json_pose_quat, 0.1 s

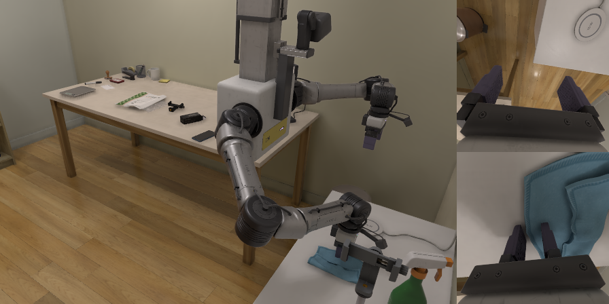R 463 -229 63, 0 -2 -100, 5 -100 2, 28. L 418 146 299, 0 0 -100, 0 -100 0, 94. Base. Camera 597 -1125 840, -48 75 -46, 84 55 2
{"right": {"position": [0.463, -0.229, 0.063], "rotation": [0.008, 1.000, 0.024, -0.001], "gripper": 0.028}, "left": {"position": [0.418, 0.146, 0.299], "rotation": [0.000, 1.000, 0.000, 0.000], "gripper": 0.094}, "base": [0.000, 0.000, 0.000]}

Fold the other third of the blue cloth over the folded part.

{"right": {"position": [0.463, -0.229, 0.059], "rotation": [0.008, 1.000, 0.020, -0.001], "gripper": 0.014}, "left": {"position": [0.419, 0.146, 0.299]}}
